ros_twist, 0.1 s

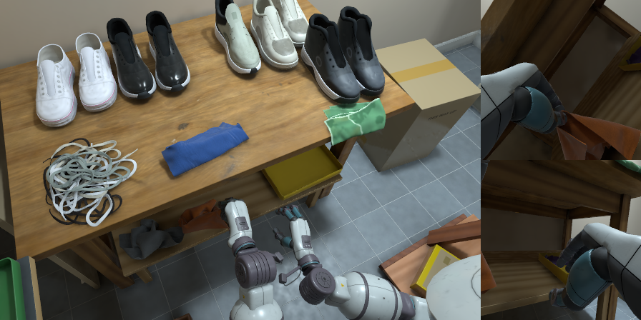R 683 14 444, 75 11 -65, 60 -54 59, 44, tips 21 26 153, 30 90 154, 6 90 154. L 755 191 550, 63 21 -75, -77 30 -56, 0, tips 22 -58 152, 24 -75 154, 9 -56 79. Base. Camera 342 345 1495, 50 -25 -83, -43 -90 1

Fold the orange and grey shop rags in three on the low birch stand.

right_twist: {linear: {x: -0.007, y: 0.001, z: -0.015}, angular: {x: 0.43, y: -0.21, z: -0.19}}
right_gripper: {position: 0.044}
right_thumb: {thumb_x: 0.000, thumb_y: 0.000, thumb_z: 0.000}
right_index: {index_x: 0.000, index_y: 0.000, index_z: 0.000}
right_middle: {middle_x: 0.000, middle_y: 0.000, middle_z: 0.000}
left_twist: {linear: {x: -0.003, y: -0.033, z: 0.010}, angular: {x: 0.24, y: -0.02, z: -0.07}}
left_gripper: {position: 0.000}
left_thumb: {thumb_x: 0.000, thumb_y: 0.000, thumb_z: 0.000}
left_index: {index_x: 0.000, index_y: 0.000, index_z: 0.000}
left_middle: {middle_x: 0.000, middle_y: 0.000, middle_z: 0.000}
cmd_vel: {linear: {x: 0.000, y: 0.000}, angular: {z: 0.00}}
